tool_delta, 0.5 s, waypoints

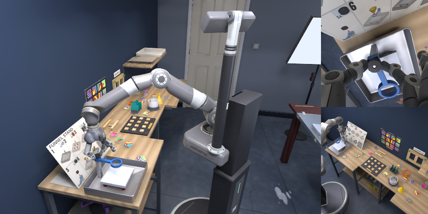R -354 779 1000, 0 100 0, 63 0 77, 23, tips 0 -25 175, 30 100 174, 0 22 178, -30 95 177. Base. Camera 951, 0 43 90, 100 -1 0

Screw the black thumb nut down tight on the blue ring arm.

R500501499500500500512t500492500i500506497m500507501r500506497 B500500500
